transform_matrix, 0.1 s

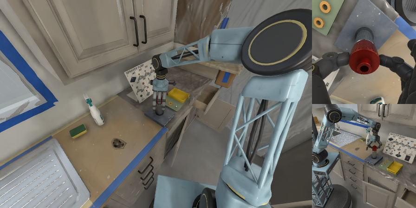R 628 290 1098, 0 0 -100, -100 -5 0, 48, tips 0 -36 162, 30 94 176, 0 35 163, -30 94 176. Base. Head 10 44. Camera 21 218 1640, 71 12 -70, 17 -99 0
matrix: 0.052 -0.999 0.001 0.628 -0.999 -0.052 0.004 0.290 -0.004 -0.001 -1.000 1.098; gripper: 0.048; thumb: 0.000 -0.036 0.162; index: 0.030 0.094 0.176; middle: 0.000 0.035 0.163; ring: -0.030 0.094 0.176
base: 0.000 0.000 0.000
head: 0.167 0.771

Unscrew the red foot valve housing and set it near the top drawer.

matrix: 0.462 -0.887 -0.001 0.628 -0.887 -0.462 0.004 0.289 -0.004 -0.001 -1.000 1.102; gripper: 0.033; thumb: 0.000 -0.026 0.158; middle: 0.000 0.020 0.156
